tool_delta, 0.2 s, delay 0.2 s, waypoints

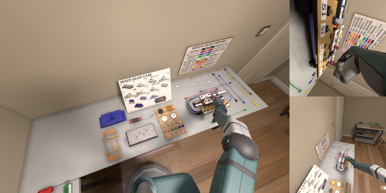R 611 793 435, 86 44 25, -31 6 95, 0, tips 17 42 106, 19 52 108, 7 46 61. Base. Head 82 58. Camera 930, 0 85 53, 100 0 0

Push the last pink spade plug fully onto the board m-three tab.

R501501500500499499500t503514492i503487491m500500502 B500500500 E497500
